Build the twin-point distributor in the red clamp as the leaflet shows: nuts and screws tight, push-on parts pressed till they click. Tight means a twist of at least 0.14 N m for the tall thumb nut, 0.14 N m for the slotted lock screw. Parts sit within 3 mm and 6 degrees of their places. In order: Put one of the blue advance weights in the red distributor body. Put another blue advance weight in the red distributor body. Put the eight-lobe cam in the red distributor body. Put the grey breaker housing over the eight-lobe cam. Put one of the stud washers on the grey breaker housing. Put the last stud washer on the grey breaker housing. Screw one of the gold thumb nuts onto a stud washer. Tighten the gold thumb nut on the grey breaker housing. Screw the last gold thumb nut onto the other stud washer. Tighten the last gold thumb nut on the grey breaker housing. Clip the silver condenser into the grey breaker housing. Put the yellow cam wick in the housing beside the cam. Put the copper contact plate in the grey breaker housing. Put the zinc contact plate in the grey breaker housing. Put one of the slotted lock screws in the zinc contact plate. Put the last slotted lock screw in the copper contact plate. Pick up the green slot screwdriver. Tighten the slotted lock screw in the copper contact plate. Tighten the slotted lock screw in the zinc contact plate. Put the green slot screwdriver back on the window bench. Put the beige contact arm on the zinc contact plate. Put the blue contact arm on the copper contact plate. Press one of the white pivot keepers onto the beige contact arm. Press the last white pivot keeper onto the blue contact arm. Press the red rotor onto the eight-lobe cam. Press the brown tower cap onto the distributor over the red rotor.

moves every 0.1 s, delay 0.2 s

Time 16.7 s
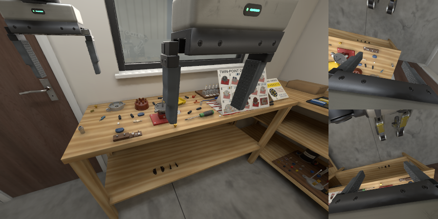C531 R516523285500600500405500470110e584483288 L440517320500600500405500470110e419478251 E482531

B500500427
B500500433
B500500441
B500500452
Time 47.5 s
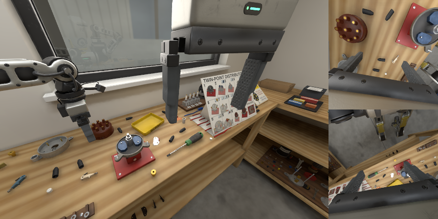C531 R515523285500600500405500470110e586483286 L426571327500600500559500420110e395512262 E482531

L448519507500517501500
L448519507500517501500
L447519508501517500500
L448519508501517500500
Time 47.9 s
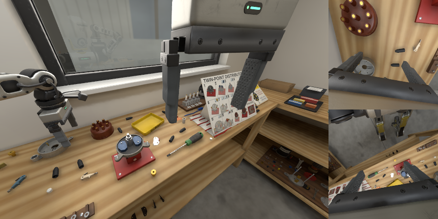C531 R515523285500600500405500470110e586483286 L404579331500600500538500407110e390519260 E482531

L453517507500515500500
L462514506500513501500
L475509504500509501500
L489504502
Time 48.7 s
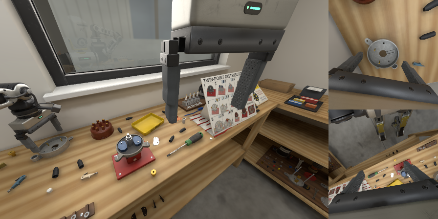C531 R515523285500600500405500470110e586483286 L375589335500600500507500400110e392529265 E482531

L500510501500501500500
L500521501501502500500
L500526501500502500500
L500522500
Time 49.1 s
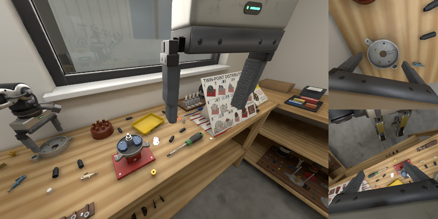C531 R515523285500600500405500470110e586483286 L375590335500600500507500400110e392530265 E482531

L501513500
L500505500
hold
L500500500500500500460
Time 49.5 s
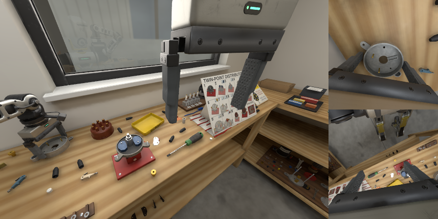C531 R515523285500600500405500470110e586483286 L376599335500600500505500400110e393534266 E482531

L500499500500500500460
L500499500500500500460
L500499500500500500490
L500499500500500500490
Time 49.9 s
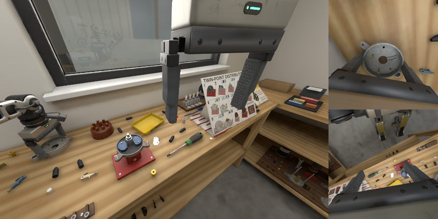C531 R515523285500600500405500470110e586483286 L376600335500600500505500400100e393535266 E482531

L500499500500500500490
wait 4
L501488498500497500500
L502477496500494500500
L504473493501488500500
L506477491500484500500e490483486
L507479490500481500500e491483488
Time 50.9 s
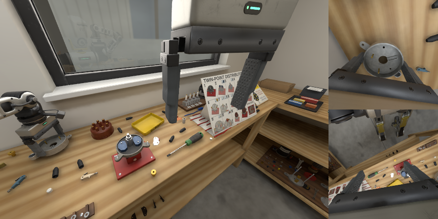C531 R515523285500600500405500470110e586483286 L376595334500600500509500400100e392532264 E482531

L508480491500481500500e493484490
L510481491500481499500
L512483492500481499500
L513485493500481500500
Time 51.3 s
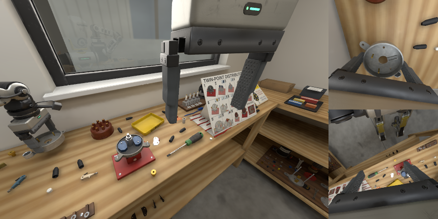C531 R515523285500600500405500470110e586483286 L379586330499600500535501406100e387525259 E482531

L516487495500481500500
L518489496500481500500
L520491497500481500500
L522491498500481500500
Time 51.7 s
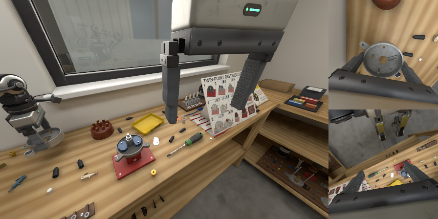C531 R515523285500600500405500470110e586483286 L384580327500600501559501420100e386521255 E482531

L524491498500481499500
L527491498500481499500
L528491498499481500500
L525492498499481500500
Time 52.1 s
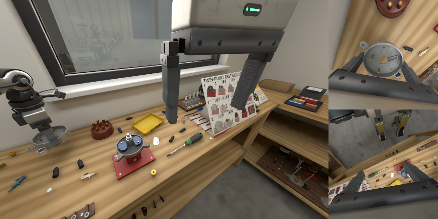C531 R515523285500600500405500470110e586483286 L394576326500600501579501439100e386518254 E482531

L521493499500481500500
L519494499500481500500
L519493499500481500500
L520493498500481500500e506490503
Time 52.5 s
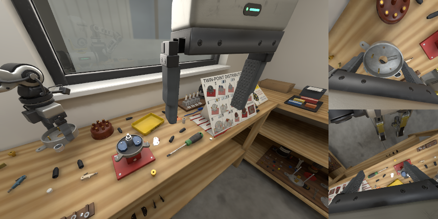C531 R515523285500600500405500470110e586483286 L404573326500600500593500464100e387515255 E482531

L521493498500481499500
L521493498500481500500
L522493499500481500500
L522493499500481500500
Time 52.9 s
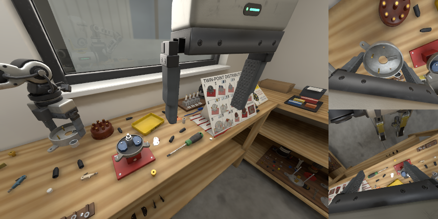C531 R515523285500600500405500470110e586483286 L413570325500600500600500491100e390512256 E482531

L522492499500481500500
L522492498500481500500
L522493498500481500500
L520493498500481500500
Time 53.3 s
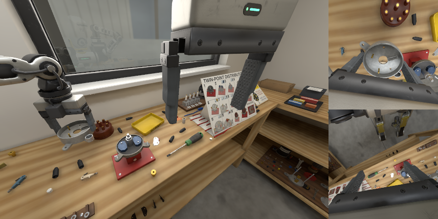C531 R515523285500600500405500470110e586483286 L422567324500600500598500519100e393509258 E482531

L521493499500482499500
L522493499500481499500
L523493498500481500500e512488504
L523492498500481500500
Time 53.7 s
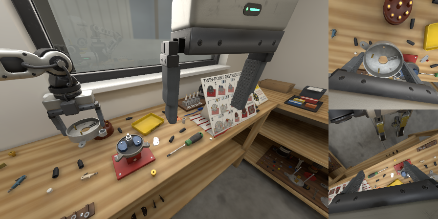C531 R515523285500600500405500470110e586483286 L431565324500600500589500545100e396505260 E482531

L524492498500481500500
L524492498500481500500
L524492498500481500500
L523492498500481500500
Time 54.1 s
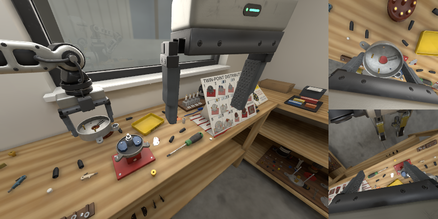C531 R515523285500600500405500470110e586483286 L441562323500600500573500569100e402501262 E482531

L522493499500481500500
L520495499500481500500
L518496499500481500500
L517496499500481500500
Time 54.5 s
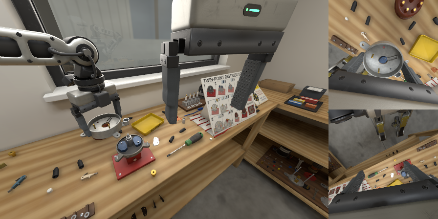C531 R515523285500600500405500470110e586483286 L451559322499600500551500586100e408497265 E482531

L517498499500481500500
L520502498500481500500
L522507498500482500500
L519514498500483499500
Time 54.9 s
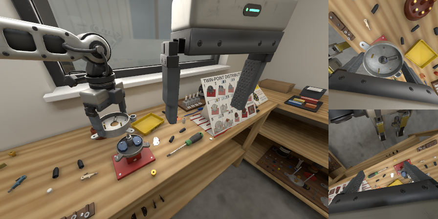C531 R515523285500600500405500470110e586483286 L458557322499600500525500597100e413494266 E482531

L513520499501485499500
L506526500500491500500
L503528500500497500500
L501519500
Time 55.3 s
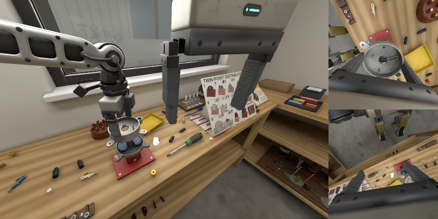C531 R515523285500600500405500470110e586483286 L466563321500600500500500600100e418494268 E482531

hold
L500499500
hold
L500500500
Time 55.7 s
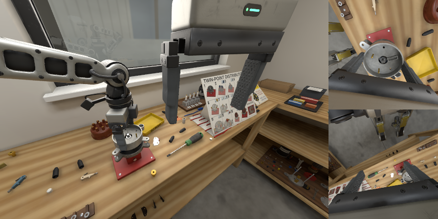C531 R515523285500600500405500470110e586483286 L467571321500600500497500600100e419497271 E482531

L500501500
L500503500
L500504500
L500503499
L500502499
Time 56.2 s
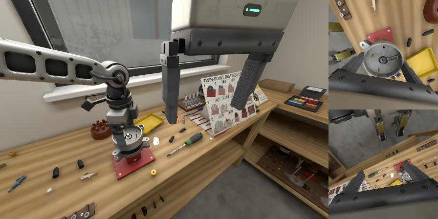C531 R515523285500600500405500470110e586483286 L467572321500600500497500600100e419497271 E482531

L501501499
L501500500
L501500501
L500500502
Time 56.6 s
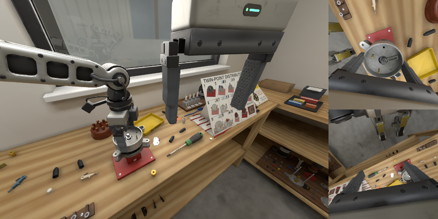C531 R515523285500600500405500470110e586483286 L467573321500600500497500600100e419498271 E482531

L499501501
L498502500
L499504500
L500507500
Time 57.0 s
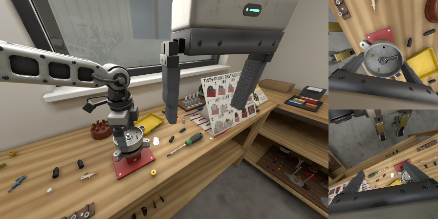C531 R515523285500600500405500470110e586483286 L467573321500600500497500600100e419498271 E482531

L501510499e503501502
L500508499
hold
hold
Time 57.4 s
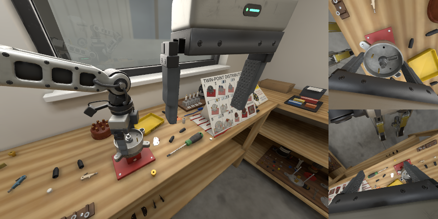C531 R515523285500600500405500470110e586483286 L467577321500600500497500600100e419499272 E482531

L500500500500500500510
hold
hold
hold
hold
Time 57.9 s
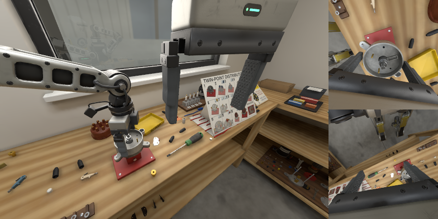C531 R515523285500600500405500470110e586483286 L467577321500600500497500600110e419499272 E482531

Re498507509
Re496513518
Re494516522
Re493516522 L500500500
Re492517521
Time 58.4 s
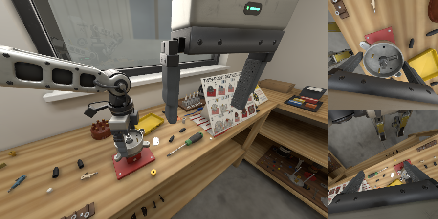C531 R515523285500600500405500470110e585486290 L467577321500600500497500600110e419499272 E482531

Re490517520
R500500500500500500460e489517520
R494506499500502500460e485515519 L500491500
R484515498500505500460e481508515 L499477500
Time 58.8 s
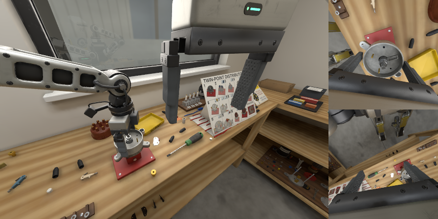C531 R516523285500600500405500470110e582493299 L467577321500600500497500600110e419499272 E482531

R473523496500508500460e477502511 L489471495500504500500
R465530495500510500460e472498509 L475475488500510500500
R460534495500511500486e467497508 L464481483499515500500
R460534495500512500500 L459484481500517500500
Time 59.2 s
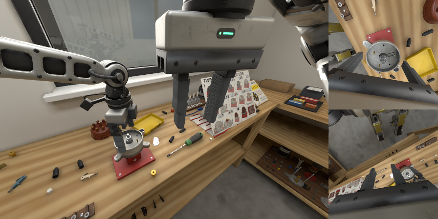C531 R509529285500600500403500476031e574497305 L465570320500600500499500600110e417496269 E482531

R460534495500512500500 L458485480500517500500
R460534494500512501500 L458485479500517500500
R460535495500512501500 L458485480499518500500
R460535495500512501500e459503501 L458486480499518500500
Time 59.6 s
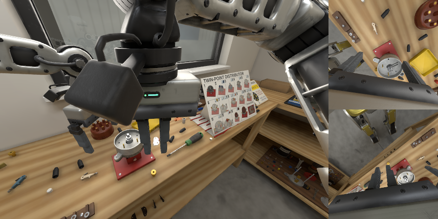C531 R493543283501600500400501493017e559496309 L449562313500600500522500598110e403494258 E482531

R460534495500511500500e458504498 L457486480500517500500
R460534495500511500500e457507497 L457485480500517501500
R460534495500512501500 L458485480500518501500
R460534495500512501500 L458485480500518500500
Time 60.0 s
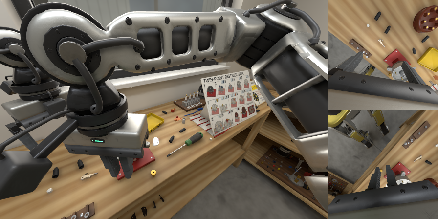C531 R476558280501600500401501510017e541498310 L431556304501600500547499589110e390497244 E482531

R460535495500512501500 L458486480500517500500
R459535495500512501500 L459486481499517500500e487510472
R460534496501512501500 L464487484499515501500e491508477
R461532496501512500500 L471490486500512501500e493507482
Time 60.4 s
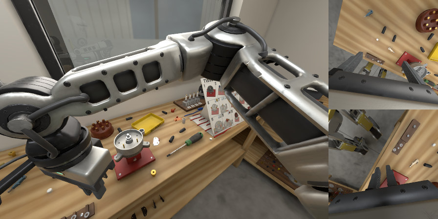C531 R459573278501600500404501527017e523504308 L413550295501600501568499574110e381502231 E482531

R466528496500510500500 L482494491500508500500
R473523497500508501500
R484514499500505501500 L499499500
R493505500
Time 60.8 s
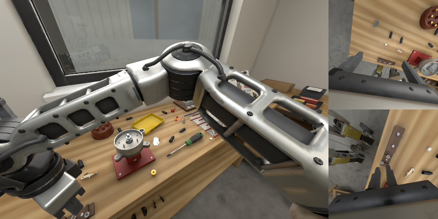C531 R443586276501600500410501543017e507512302 L400545290501600500580499560110e378505223 E482531

hold
hold
R500502500
R500510500
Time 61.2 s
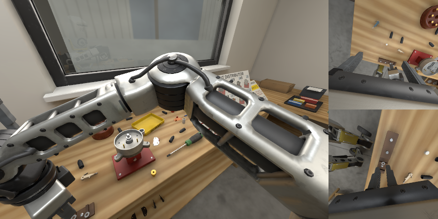C531 R438590275500600500412500547017e503515300 L400545289501600500580500560110e377505222 E482531

R499519499
R499522499
R500519499
R500511500
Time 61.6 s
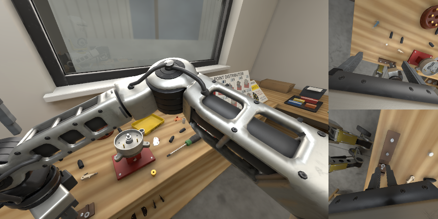C531 R438595275500600500412500547017e502517300 L400545290500600500580500560110e377505222 E482531

hold
hold
R500501500500500500483
hold
hold
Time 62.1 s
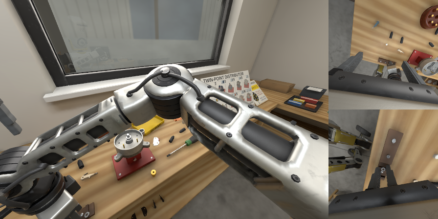C531 R438599275500600500412500547017e501520300 L400545290500600500580500560110e377505222 E482531

hold
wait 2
R502488503
R506475508500499500500
R514469519500498500500
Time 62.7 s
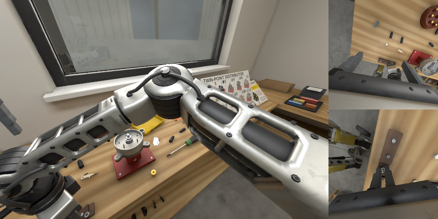C531 R438599275500600500412500547011e501520300 L400545290500600500580500560110e377505222 E482531

R521471529500498500500
R524473534500498500500
R525474534500497499500e532485514
R524474533500497499500e532486511
